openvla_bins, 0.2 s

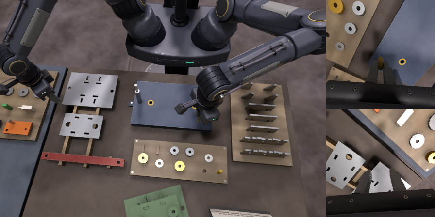R -400 -49 805, 6 37 93, -64 -70 32, 40. L 129 27 764, 1 41 91, -34 -86 39, 11. Base. Camera 801, -2 -40 -91

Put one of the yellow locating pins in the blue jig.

128 128 128 128 128 128 93 126 100 143 128 128 128 1 128 128 128
